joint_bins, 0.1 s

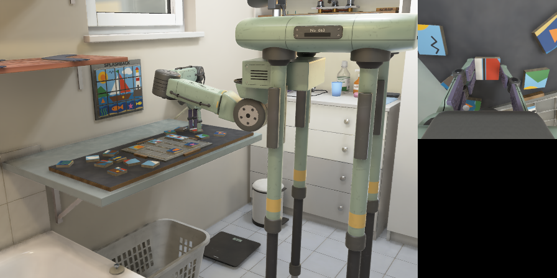R joints -3 102 93 85 -102 -88 40, 663 -371 41, 0 0 -100, -85 53 0, 46. Torso joints 617. Base. Camera -276 1239 490, 46 -85 -26, -88 -47 -2

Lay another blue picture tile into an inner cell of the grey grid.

125 130 126 130 126 126 121 83 128 128 128 128
